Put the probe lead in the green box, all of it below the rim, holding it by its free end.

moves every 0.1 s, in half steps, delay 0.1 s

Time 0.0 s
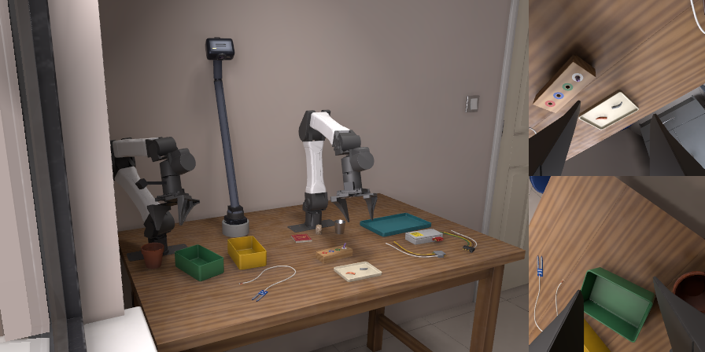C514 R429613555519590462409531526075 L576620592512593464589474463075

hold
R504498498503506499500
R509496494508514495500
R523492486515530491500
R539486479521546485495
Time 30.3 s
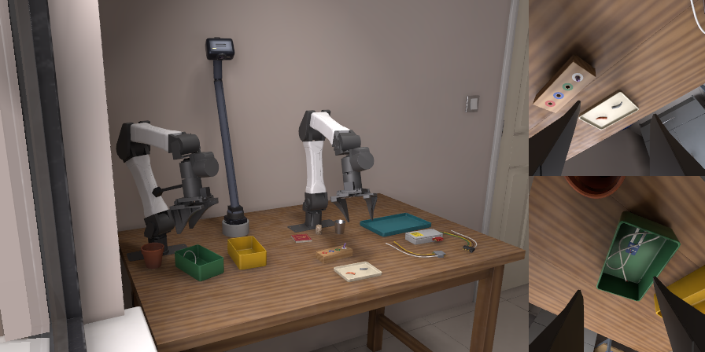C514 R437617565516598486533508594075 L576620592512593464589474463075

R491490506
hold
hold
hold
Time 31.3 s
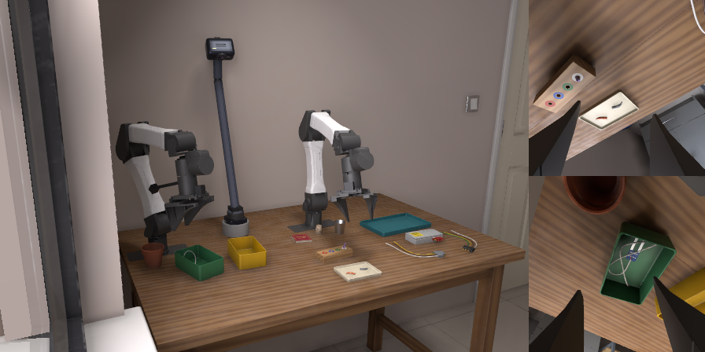C514 R435616566516598486535507593075 L576620592512593464589474463075

done
